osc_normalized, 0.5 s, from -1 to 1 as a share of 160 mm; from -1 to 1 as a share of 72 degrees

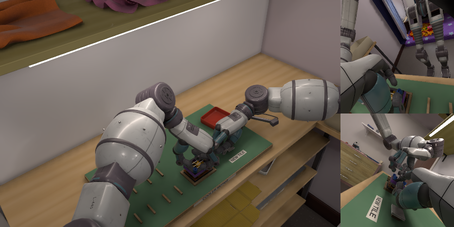R 619 -96 18, 0 60 -80, 1 80 60, 0, tips 44 95 117, 41 144 146, 8 49 80. L 585 28 78, 0 0 -100, 77 63 0, 10, tips 24 -37 133, 26 -79 135, 8 -54 93. Base. Camera 135 471 799, 61 -48 -63, -64 -77 -3

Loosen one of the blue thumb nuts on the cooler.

[0.000, 0.000, 0.000, 0.000, 0.000, 0.000, 1.00, 0.000, 0.000, 0.000, -0.004, -0.054, 0.018, 0.000, 0.000, 0.000, -0.003, -0.002, -0.101, 0.000, 0.000, 0.000, 0.85, 0.000, 0.000, 0.000, 0.000, 0.000, 0.000, 0.000, 0.000, 0.000, 0.000, 0.000, 0.000]
